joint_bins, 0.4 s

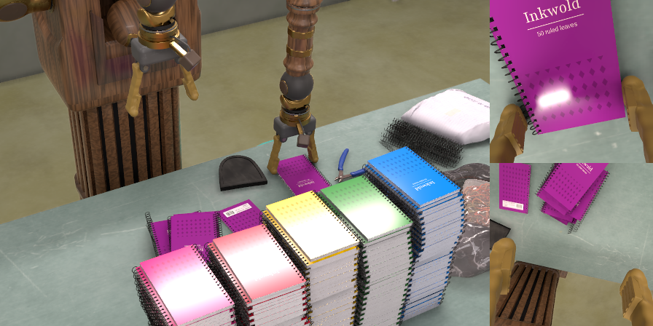R joints 148 -3 25 85 -12 -64 28, 489 -86 360, 0 0 -100, 0 -100 0, 100. L joints 116 6 -3 117 -5 3 -5, 362 279 16, 1 1 -100, -6 -100 -1, 92. Torso joints 409. Camera 1601 -531 1108, -70 39 -60, 47 88 1

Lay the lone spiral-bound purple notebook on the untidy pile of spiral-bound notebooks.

128 128 128 128 128 128 128 255 121 130 122 174 130 182 128 224 128
